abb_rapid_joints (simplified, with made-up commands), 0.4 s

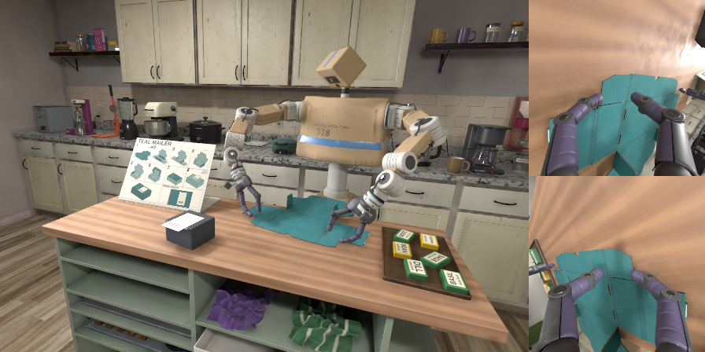R joints 86 25 -114 57 -34 31 -119, 545 -168 42, 15 57 -81, -21 -78 -59, 40, tips 0 -29 146, 0 28 146. L joints 87 22 -119 53 -30 36 -117, 551 162 42, 14 -57 -81, 18 -79 59, 41, tips 0 29 146, 0 -29 147. Torso joints 550. Base. Camera 1411 365 468, -84 -48 -27, -50 86 3
T_ROB_R: MoveAbsJ [86.0,25.3,-114.0,56.7,-34.0,31.1,-119.0], v10, fine, tool0;
T_ROB_R: g_MoveTo 40.3;
T_ROB_R: Set_thumb [0.0,-28.8,145.8];
T_ROB_R: Set_index [0.0,28.1,146.4];
T_ROB_L: MoveAbsJ [86.8,22.1,-119.1,52.8,-29.6,35.6,-116.9], v10, fine, tool0;
T_ROB_L: g_MoveTo 40.9;
T_ROB_L: Set_thumb [0.0,28.9,146.4];
T_ROB_L: Set_index [0.0,-28.6,147.0];
Set_torso [550.5];
Set_base [0.0,0.0,0.0];

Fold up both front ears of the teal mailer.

T_ROB_R: MoveAbsJ [84.0,23.2,-114.1,54.5,-32.7,30.6,-118.9], v50, fine, tool0;
T_ROB_R: g_MoveTo 40.9;
T_ROB_R: Set_thumb [0.0,-28.4,145.5];
T_ROB_R: Set_index [0.0,28.8,146.3];
T_ROB_L: MoveAbsJ [84.6,19.6,-119.1,50.1,-28.4,35.2,-116.6], v50, fine, tool0;
T_ROB_L: Set_index [0.0,-29.1,147.3];
Set_base [0.0,0.2,0.0];
